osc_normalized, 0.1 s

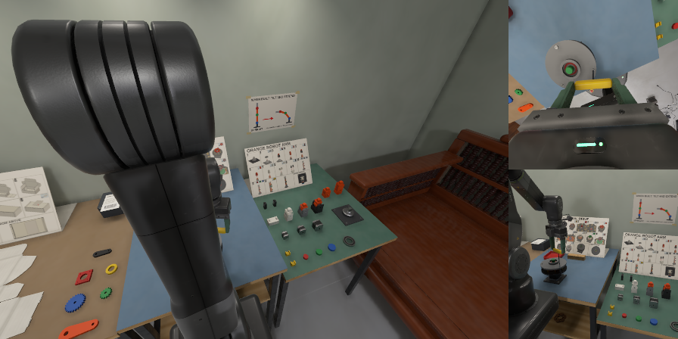R 345 -46 207, 0 0 -100, -38 -92 0, 71. Base. Camera -87 -29 740, 77 -27 -58, -33 -94 0

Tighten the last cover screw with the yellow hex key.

[0.004, -0.002, -0.006, 0.000, 0.000, 0.000, -0.11, 0.000, 0.000, 0.000]
